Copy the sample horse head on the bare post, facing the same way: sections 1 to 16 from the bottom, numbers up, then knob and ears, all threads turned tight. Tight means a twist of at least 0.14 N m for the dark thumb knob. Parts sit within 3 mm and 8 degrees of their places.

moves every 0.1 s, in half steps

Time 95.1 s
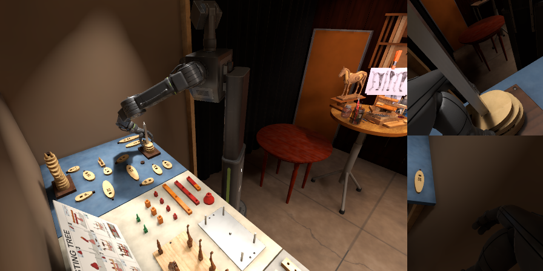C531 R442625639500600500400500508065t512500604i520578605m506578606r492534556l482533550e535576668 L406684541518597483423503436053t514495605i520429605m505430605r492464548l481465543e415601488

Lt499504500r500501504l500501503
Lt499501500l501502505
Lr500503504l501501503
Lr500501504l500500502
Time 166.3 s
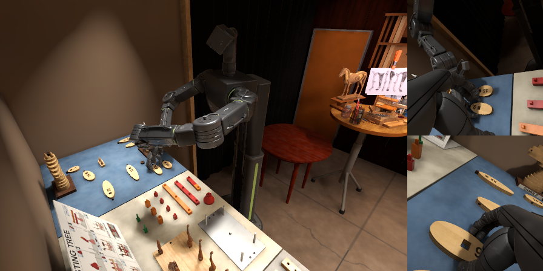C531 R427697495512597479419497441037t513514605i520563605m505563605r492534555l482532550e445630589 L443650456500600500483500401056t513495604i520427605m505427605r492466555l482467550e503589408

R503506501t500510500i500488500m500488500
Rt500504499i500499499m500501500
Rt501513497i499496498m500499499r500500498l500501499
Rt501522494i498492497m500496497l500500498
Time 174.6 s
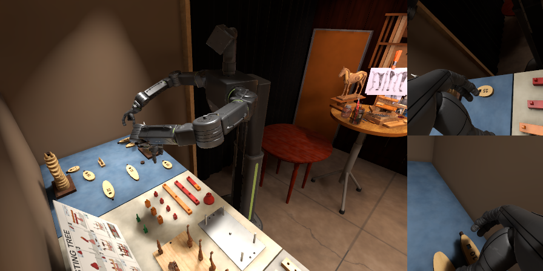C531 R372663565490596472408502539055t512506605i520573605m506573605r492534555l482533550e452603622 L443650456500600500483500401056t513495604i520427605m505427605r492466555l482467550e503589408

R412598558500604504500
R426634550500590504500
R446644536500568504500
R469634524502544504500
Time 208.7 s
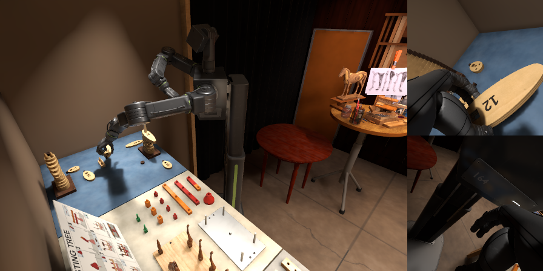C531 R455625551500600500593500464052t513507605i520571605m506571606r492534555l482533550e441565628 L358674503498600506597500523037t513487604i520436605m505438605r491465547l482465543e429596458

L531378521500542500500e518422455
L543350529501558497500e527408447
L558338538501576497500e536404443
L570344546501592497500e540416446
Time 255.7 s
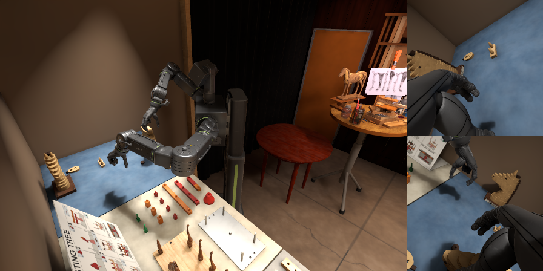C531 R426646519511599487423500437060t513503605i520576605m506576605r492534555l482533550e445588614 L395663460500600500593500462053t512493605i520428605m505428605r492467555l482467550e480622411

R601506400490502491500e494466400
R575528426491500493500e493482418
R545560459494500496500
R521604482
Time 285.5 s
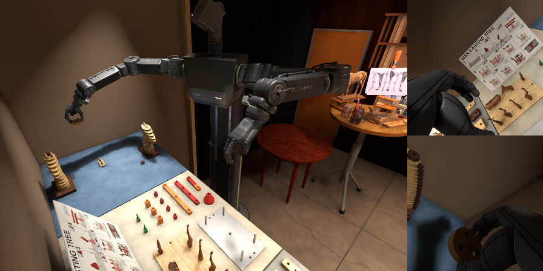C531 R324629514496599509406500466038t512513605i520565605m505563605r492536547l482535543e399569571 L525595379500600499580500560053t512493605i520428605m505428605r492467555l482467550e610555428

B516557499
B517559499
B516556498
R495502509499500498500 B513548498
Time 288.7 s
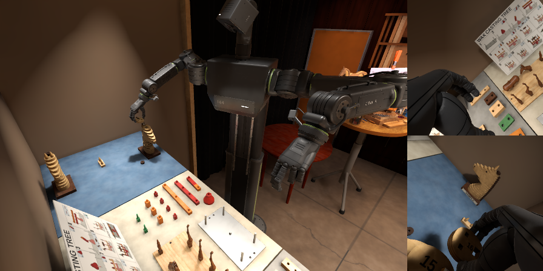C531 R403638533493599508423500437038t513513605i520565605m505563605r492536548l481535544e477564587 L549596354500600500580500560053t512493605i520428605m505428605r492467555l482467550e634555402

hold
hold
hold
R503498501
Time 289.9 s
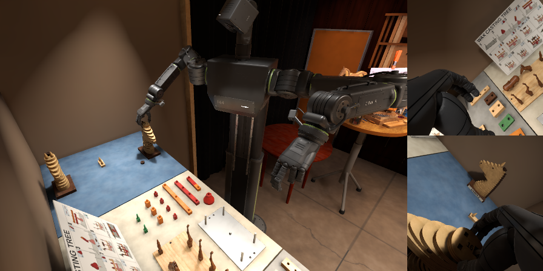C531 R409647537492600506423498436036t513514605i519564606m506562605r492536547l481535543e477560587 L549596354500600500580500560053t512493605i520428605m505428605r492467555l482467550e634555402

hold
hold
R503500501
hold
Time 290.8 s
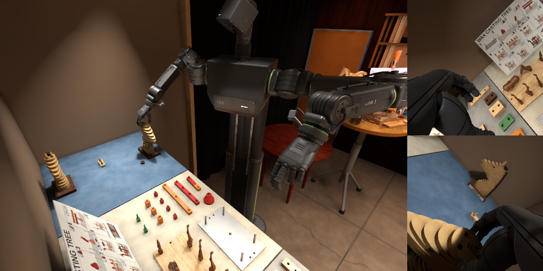C531 R409648537493600506423498436039t513513605i520565605m506563605r492536547l481535543e477561587 L549596354500600500580500560053t512493605i520428605m505428605r492467555l482467550e634555402

Rt500498500i500502500m500502500
Rt500498500i500502500m500502500
Rt500495500i500505500m500506500r500499501l500500501
Rt500494500i500506500m500507500r500499504
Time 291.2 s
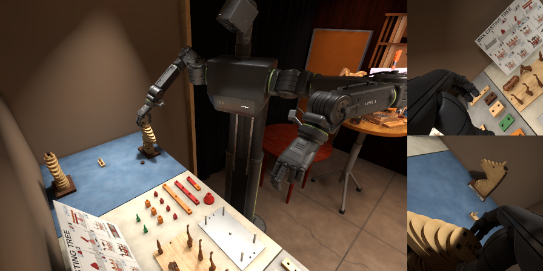C531 R409648537493600506423498436045t513510605i520568606m506566605r492536548l481535543e477560587 L549596354500600500580500560053t512493605i520428605m505428605r492467555l482467550e634555402

Ri500504500r500499503l501499504
Rt500498500r500498504l501499503
Rr500499504l501499505
hold
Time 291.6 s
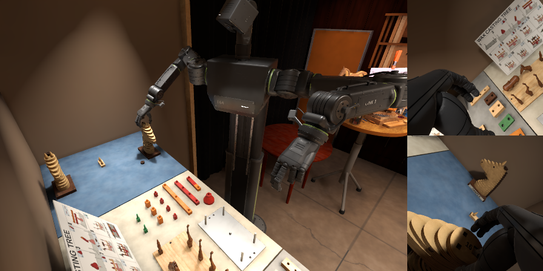C531 R409648537493600506423498436053t513506605i520572606m506572605r492534552l482534547e477560587 L549596354500600500580500560053t512493605i520428605m505428605r492467555l482467550e634555402

Rr500500503l500499503
Rl500500501
Rl500500501
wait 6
R498480501
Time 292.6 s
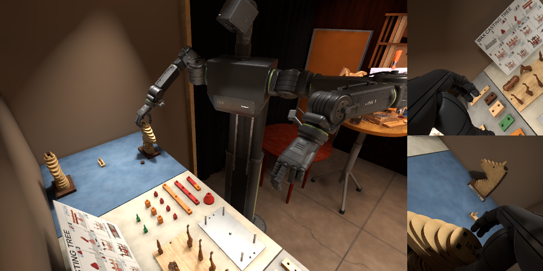C531 R409648537493600506423498436053t513506605i520572606m506572605r492533555l482533550e477560587 L549596354500600500580500560053t512493605i520428605m505428605r492467555l482467550e634555402

R492462501
R473460503
R452472505
R440490506
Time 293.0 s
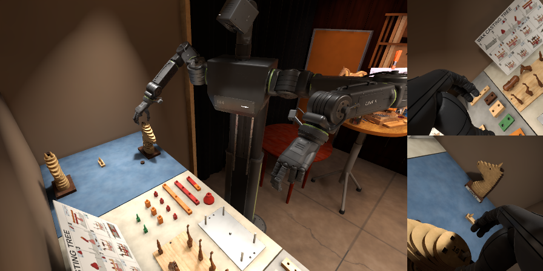C531 R406642537493600506423499436053t513506605i520572606m506572605r492534555l482533550e473553585 L549596354500600500580500560053t512493605i520428605m505428605r492467555l482467550e634555402

R441504506
R459512505
R477516503
R494518502
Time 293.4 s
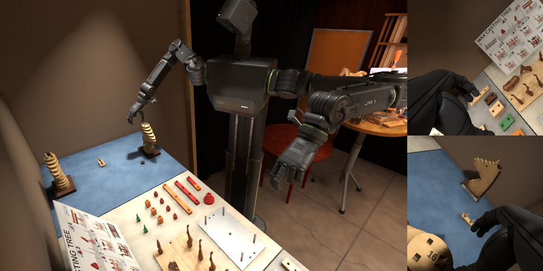C531 R398644538493600506423499436053t513506605i520572606m506572605r492534555l482533550e464551581 L549596354500600500580500560053t512493605i520428605m505428605r492467555l482467550e634555402

R503518503
R503514503
hold
hold
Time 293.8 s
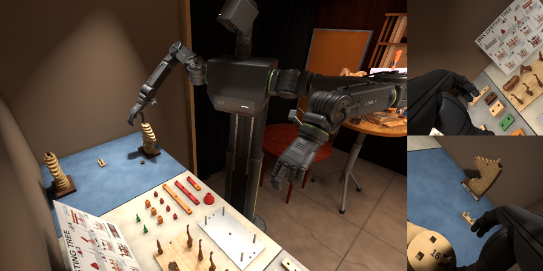C531 R398646538493600506423499436053t512506605i520572606m506572605r492534555l482533550e464554582 L549596354500600500580500560053t512493605i520428605m505428605r492467555l482467550e634555402

R501504502
hold
Rt501501500
R501490502
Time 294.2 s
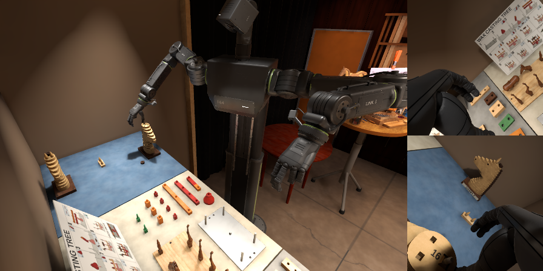C531 R398646538493600507423499436053t512506604i520572606m506572605r492534555l482533550e464554582 L549596354500600500580500560053t512493605i520428605m505428605r492467555l482467550e634555402

R499466503
R496444506t502501500
R491430510500500500500t501500500
R489428516502500499500e436348403
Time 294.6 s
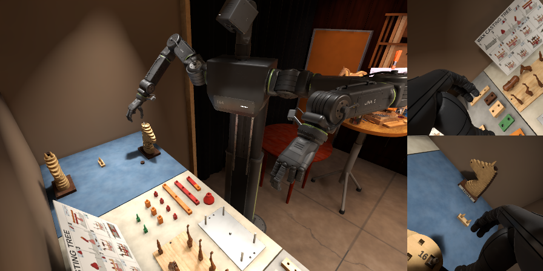C531 R397638539493600507423499436053t513507604i520572606m506572605r492533555l482533550e463544579 L549596354500600500580500560053t512493605i520428605m505428605r492467555l482467550e634555402

R485434520t499499500e423352377
R479440522
R482456519
R488474514499500498500
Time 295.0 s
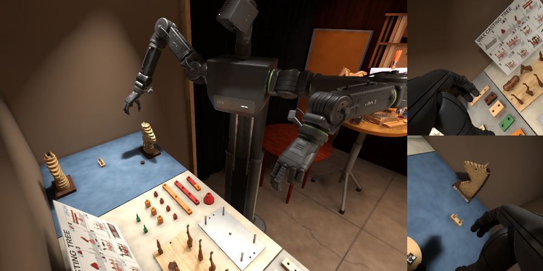C531 R394628542493599508423500436053t513506604i520572606m506572605r492533555l482533550e452523561 L549596354500600500580500560053t512493605i520428605m505428605r492467555l482467550e634554402

R497488508
hold
hold
hold
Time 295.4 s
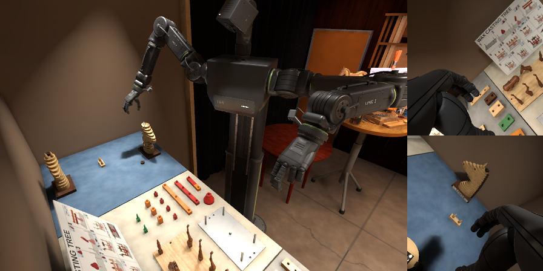C531 R393628543494600507423500436053t513506604i520572606m506572605r492533555l482533550e451521558 L549596354500600500580500560053t512493605i520428605m505428605r492467555l482467550e634555402

R502500499
R505506491499498498500
R510520472497496497500
R517540438492492492500
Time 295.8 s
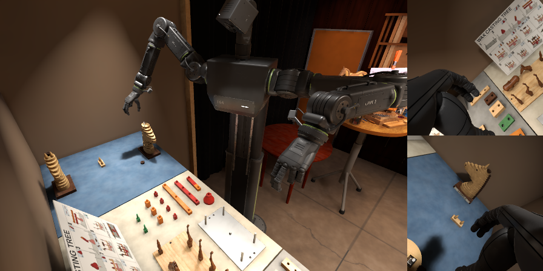C531 R394629540495600507424500435053t513506604i520572606m506572605r492533555l482533550e451522558 L549596354500600500580500560053t512493605i520428605m505428605r492467555l482467550e634554402

R527556397486488488500e484564539
R538562351482480484500e475590543
R551554306481470480500
R560534271480462478500e455624528
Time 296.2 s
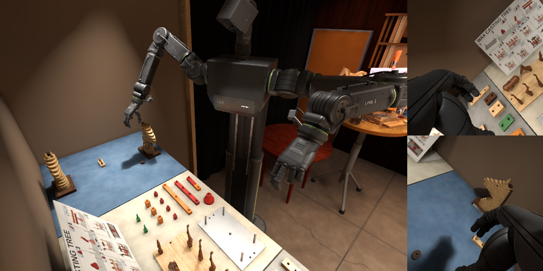C531 R401639516504600497432501427053t513506604i520572606m506572605r492533555l482533550e447534565 L549596354500600500580500560053t512493605i520428605m505428605r492467555l482467550e634554402

R569500250481458480500e444632507
R574462243484456483500e436634484
R577424253491454489500e428620459
R577390279496456495500e426602438
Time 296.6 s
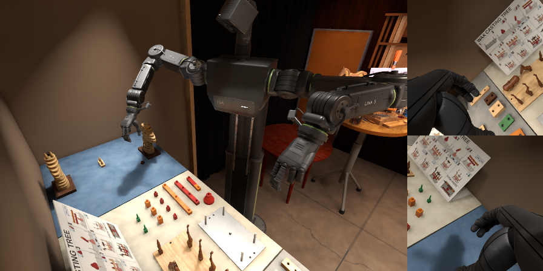C531 R412634475515599493452501412053t513506604i520572606m506572605r492534555l482533550e437555564 L549596354500600500580500560053t512493605i520428605m505428605r492467555l482467550e634555402

R574366313500458504500e428574420
R568356351504464514500e431546412
R563358388507470521500e442526412
R553370421506476524500
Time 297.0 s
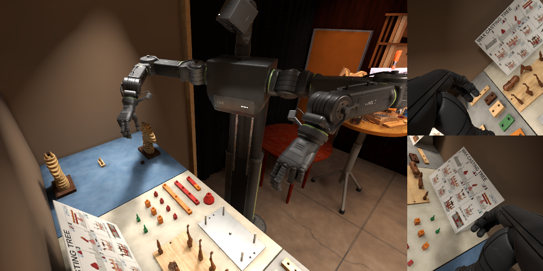C531 R423611450509600498470501404053t513506604i520572606m506572605r492534555l482533550e426565551 L549596354500600500580500560053t512493605i520428605m505428605r492467555l482467550e634555402

R541394449505482522500
R529422470503488516500
R518454486502494510500
R509478496
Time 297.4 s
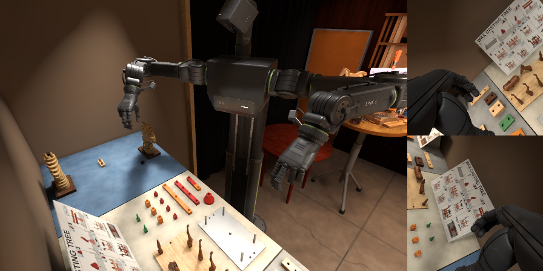C531 R427599445500600500477500403053t513506604i520572606m506572605r492534555l482533550e422566542 L549596354500600500580500560053t512493605i520428605m505428605r492467555l482467550e635555402

hold
hold
hold
R492526523500484500500t500505500i500496500m500495501
R486554548500466500500
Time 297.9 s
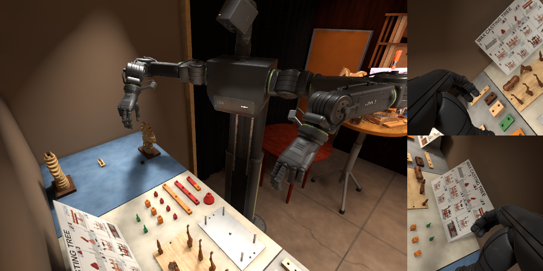C531 R427599445500600500478500402052t513507604i520572606m506571605r492534555l482533550e422566542 L549596354500600500580500560053t512493605i520428605m505428605r492467555l482467550e635555402

R475586574500448500500t500505500i500496500m500495500
R470604591497438499500t500505500i500496500m500495500
R464614598497434499500t500504500i500495500
R464618598498432501500t500501500i500499500m500499500
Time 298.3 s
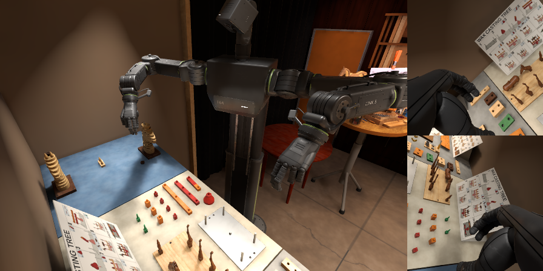C531 R423615458500600500510500401040t513513604i520566606m506564605r492534555l482533550e429565554 L549596354500600500580500560053t512493605i520428605m505428605r492467555l482467550e635555402

R463620596498430501500t500507499i500497499m499496499r500500499l500500499
R462624599501428502500t500501500i500498500m500499500r500501500l501500500
R462630604500424500500t500505499i500496499m500497499
R462636608501422502500t500499500i500499500m500501500r500500501l500500501
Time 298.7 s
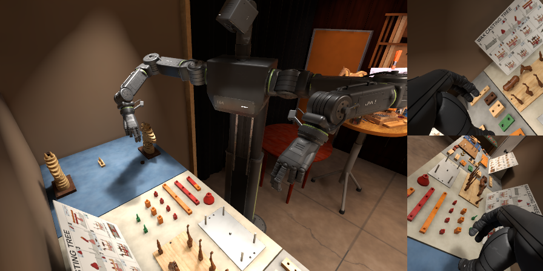C531 R416635474500600500548500412034t513516604i520563605m505562605r492534555l483533550e430565556 L549596354500600500580500560053t512493605i520428605m505428605r492467555l482467550e634555402

R462642608498422501500
R462644608499422503500
R464646607501422502500i500501500
R466646604501424502500
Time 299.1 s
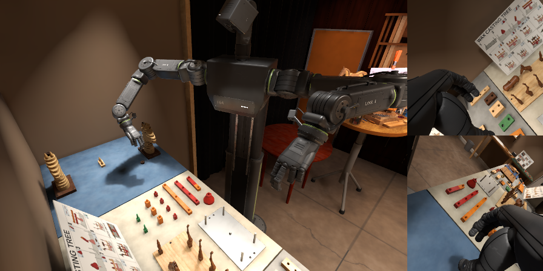C531 R410659491501600499580499440034t513516604i520563605m505563605r492534556l482533550e425570548 L549596354500600500580500560053t512493605i520428605m505428605r492467555l482467550e634555402

R468650599501428502500
R471650589501434502500 L503500501
R477636567501448502500
R486614543501464502500
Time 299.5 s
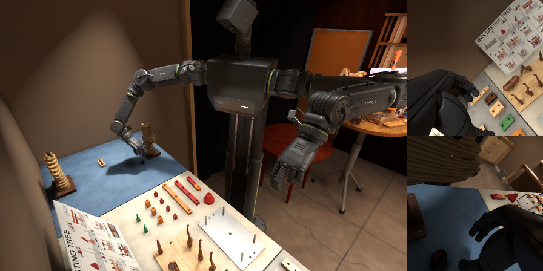C531 R404683506501600499596499473035t513516604i520563605m505563605r492534556l482533550e421583533 L549596354500600500580500560053t512493605i520428605m505428605r492467555l482467550e634555402

R496574521
R502540510
hold
R503502501
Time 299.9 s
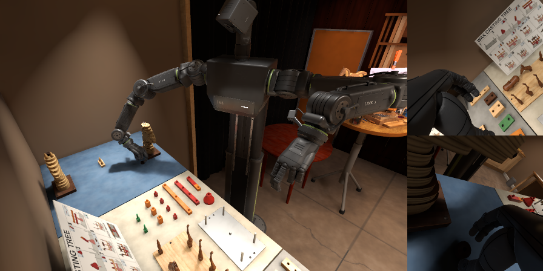C531 R403693508501600500598499481035t513516604i520563605m505563605r492534556l482533550e421591527 L549596354500600500580500560053t512493605i520428605m505428605r492467555l482467550e635555402

hold
hold
hold
R503520501501500502500
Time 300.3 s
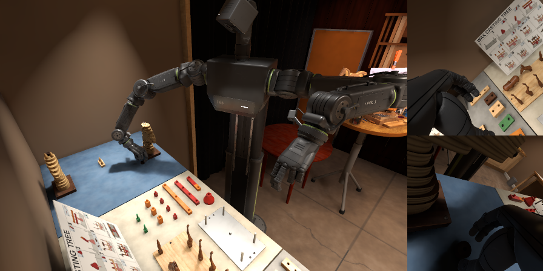C531 R403693508500600500598500481035t513516604i520563605m505563605r492534556l482533550e421591527 L549596354500600500580500560053t512493605i520428605m505428605r492467555l482467550e634555402

R503536501t500502500i500498500m500498500e513542484
R503536501t500508500i500492500m500492500e513544486
R503522501t500511500i500489500m500489500
Rt500504500i500498500m500498500r500500499l500500499
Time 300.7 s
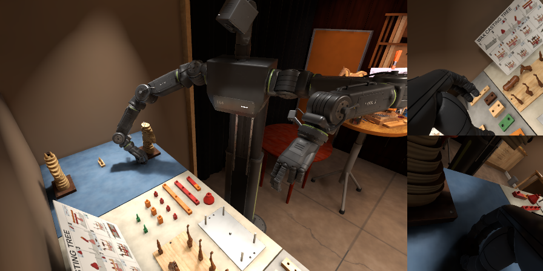C531 R404698508500600500598500481020t513523604i520556605m505555605r492534556l482533550e423597525 L549596354500600500580500560053t512493605i520428605m505428605r492467555l482467550e634555402

Rt500499500i501500500m500499500
Rt500504499i500498499m500497499
Rt501513497i499492499m500492498r500500498l500500498
Rt502517495i499491498m500491497r500500497l501500498
Rt501513497i499494499m500494498
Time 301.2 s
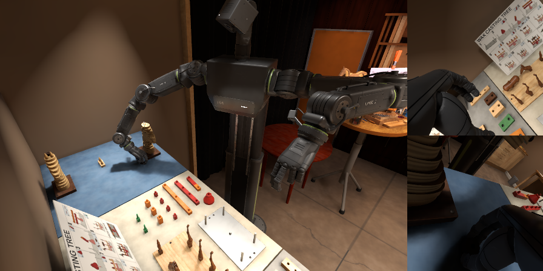C531 R404698508500600500598500481018t513524604i520554605m505554605r492534553l482533548e423597525 L549596354500600500580500560053t512493605i520428605m505428605r492467555l482467550e634555402

Rt501514496i499493498m499492497r500500498l501501498
Rr500500498l500500498
Rr500500498l500500498
Rt501515495m500492497r500500498l500500498
Ri499493498r500500498
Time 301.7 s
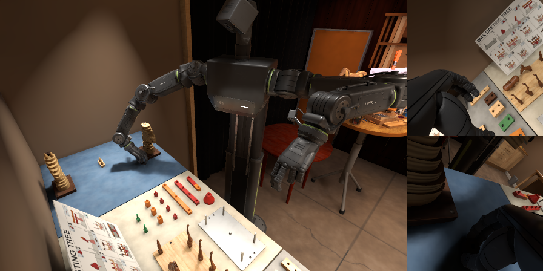C531 R404698508500600500598500481017t513524604i520554605m505554605r492534550l482533545e423597525 L549596354500600500580500560053t512493605i520428605m505428605r492467555l482467550e634555402

Rr500500498l500501498
Rt501516495i499492498m500491497r500501498
hold
R503480501l500501499
R503448501t501517494r499501499
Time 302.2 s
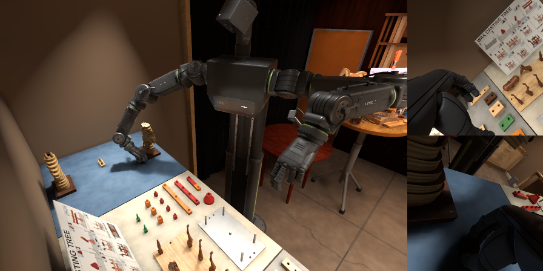C531 R404697508500600500598500481017t513524604i520554605m505554605r492534548l482535543e423596525 L549596354500600500580500560053t512493605i520428605m505428605r492467555l482467550e634555402

R501404502i498492497
R502362504t501518494i498491497m500490496
R502336506499502498500t501519494r500501499
R503322507499506498500
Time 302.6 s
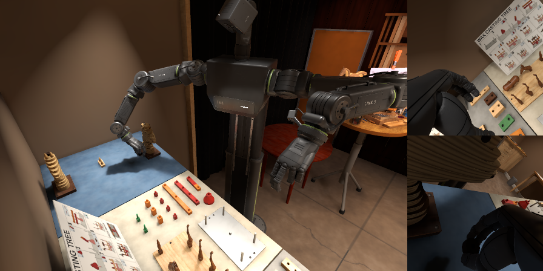C531 R403679508499600500598501481017t513525604i520554605m506554605r491535547l482535543e421581537 L549596354500600500580500560053t512493605i520428605m505428605r492467555l482467550e635555402

R505320522499520498500
R506326543499542498500
R507342571499566498500
R506364595499588498500
